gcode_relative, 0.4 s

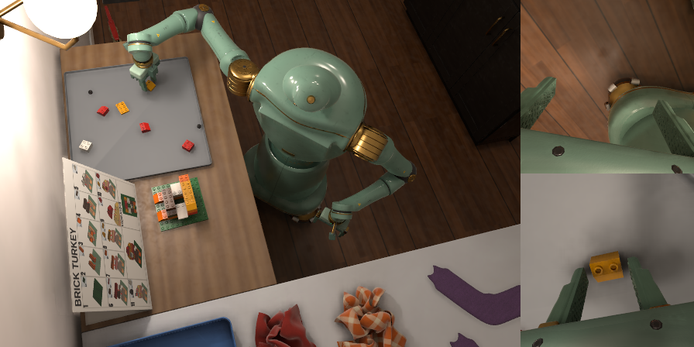R 268 -575 830, 0 0 -100, -100 0 0, 46. L 285 292 495, 1 0 -100, -1 -100 0, 110. Base. Camera 962 141 2122, -41 -12 -90, -48 87 11

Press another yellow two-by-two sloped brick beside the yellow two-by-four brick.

T1 G91 G1 X0.1 Y-0.1 Z-2.5 A0.0 B0.0 C0.0 S0.0
